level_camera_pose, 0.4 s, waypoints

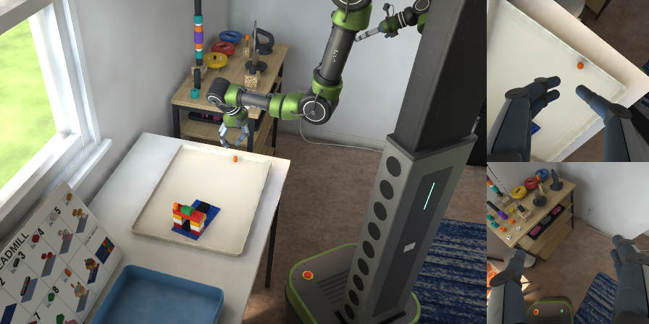R 553 804 1821, -33 69 65, 89 0 45, 126, tips 0 -75 146, 12 74 147, -12 74 147. L -4 1052 1404, -10 99 4, 97 9 24, 23, tips 0 21 145, 12 -20 147, -12 -19 147. Base. Camera 1166, 2 63 78, 100 -4 0
R638701705467569565589500545126t500500500i500500500m500500500 L499763601490599504597509524023t500500500i500500500m500500500 B500500500

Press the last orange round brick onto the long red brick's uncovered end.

L502777608497600500600503509023
